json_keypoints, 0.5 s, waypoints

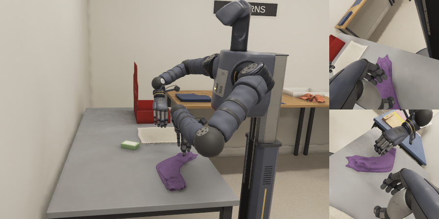R 331 -226 130, 0 1 -100, 1 100 1, 40, tips 15 19 124, 21 74 125, 4 75 126, -13 75 121, -28 76 110. L 265 17 74, 3 4 -100, 49 87 5, 42, tips 15 -18 124, 21 -75 126, 4 -75 125, -12 -75 121, -28 -77 109. Base. Camera 581 1211 586, -17 -95 -25, -99 17 3
{"right": {"points": [331.4, -226.7, 250.1, 330.7, -256.2, 129.9, 331.3, -195.9, 130.3], "thumb": [15.3, 19.0, 124.3], "index": [21.2, 74.1, 125.3], "middle": [3.7, 74.7, 125.5], "ring": [-12.6, 74.7, 121.3], "little": [-27.9, 76.4, 109.5]}, "left": {"points": [261.1, 12.1, 194.3, 279.8, 44.0, 76.0, 249.7, -9.7, 72.8], "thumb": [15.3, -18.3, 124.2], "index": [20.8, -75.1, 125.6], "middle": [3.9, -75.1, 125.1], "ring": [-12.3, -75.4, 121.4], "little": [-27.9, -77.3, 109.1]}, "base": [0.0, 0.0, 0.000]}

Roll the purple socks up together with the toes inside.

{"right": {"points": [366.0, -279.9, 272.6, 358.2, -308.9, 152.5, 373.9, -250.5, 152.6], "thumb": [15.4, 18.9, 124.3], "index": [21.5, 74.1, 125.3], "ring": [-12.5, 74.6, 121.3], "little": [-27.7, 76.0, 109.3]}, "left": {"points": [210.6, -98.1, 192.5, 242.2, -73.3, 75.2, 193.5, -111.4, 70.5], "thumb": [15.2, -17.7, 124.4], "index": [20.8, -75.0, 125.6], "middle": [3.9, -75.3, 125.2], "ring": [-12.4, -75.7, 121.3], "little": [-27.9, -77.4, 109.1]}}
